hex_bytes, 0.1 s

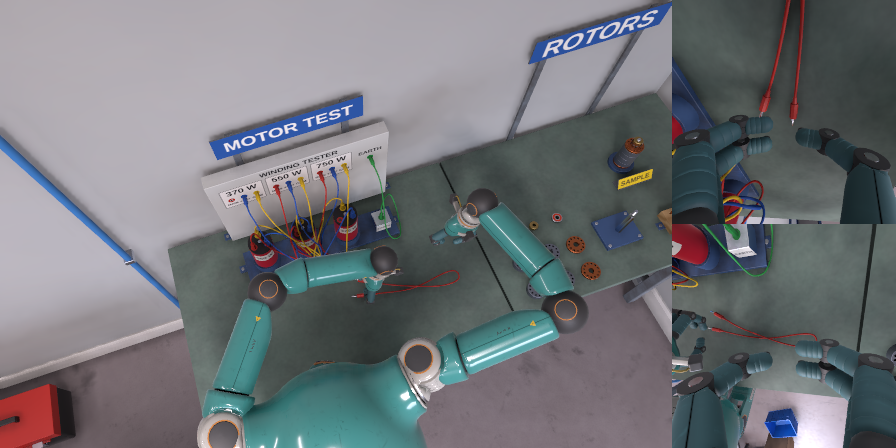R 233 1356 584, -22 98 2, 93 20 30, 22, tips 0 -20 130, 12 19 131, -12 19 130. L 6 1480 501, -20 98 6, 9 8 -99, 22, tips 0 20 130, 12 -19 130, -12 -19 131. Base. Camera 1548, -5 90 43, 100 5 0

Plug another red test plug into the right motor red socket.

800800800800800800D278008008008008008008008008007E378987283780E90CD35800800800800800800800800800800800800
